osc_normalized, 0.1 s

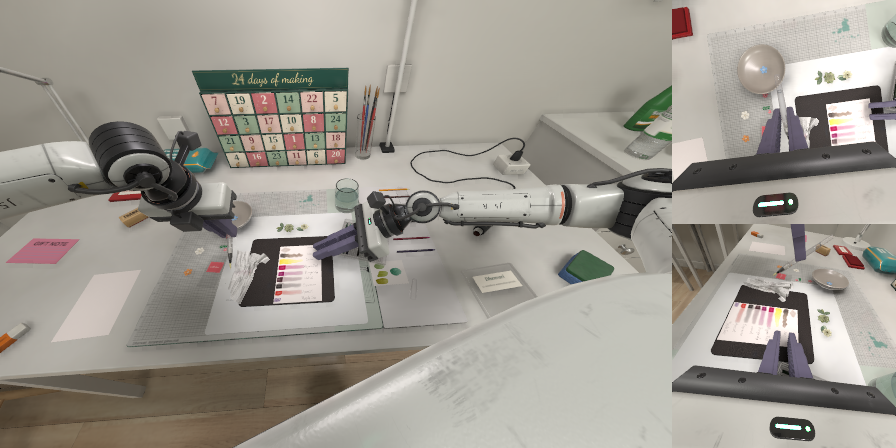R 447 -112 26, 30 77 -56, 93 -36 0, 14. L 531 74 93, 32 -11 -94, -33 -95 0, 12. Base. Head -22 49. Camera 142 -30 483, 61 -25 -75, -38 -92 0

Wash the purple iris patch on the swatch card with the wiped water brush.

[0.000, 0.000, 0.000, 0.000, 0.000, 0.000, 0.78, 0.005, 0.014, -0.076, 0.000, 0.000, 0.000, 0.86, 0.000, 0.000, 0.000, 0.000, 0.000]
